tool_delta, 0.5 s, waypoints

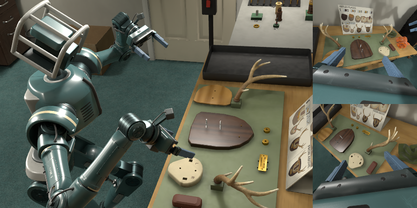R -9 819 883, 60 71 36, 51 0 -86, 110. L -77 773 1412, 69 47 -55, -64 4 -76, 110. Base. Camera 1118, -6 60 80, 100 10 0

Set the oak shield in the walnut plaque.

R500500500 L500500500 B568581446
